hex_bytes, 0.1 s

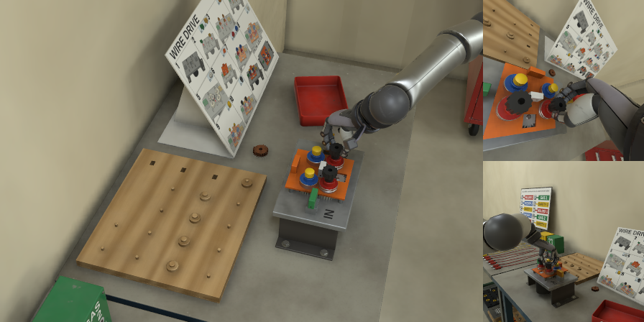R 200 924 982, -1 100 0, -59 0 81, 20, tips 9 24 104, 21 55 105, 5 57 105, -9 37 47. Base. Camera 1075, 0 70 71, 100 -1 0

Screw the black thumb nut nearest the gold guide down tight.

80C8038007F9816866F0F80D8007F3800800800800800800800800800800800800
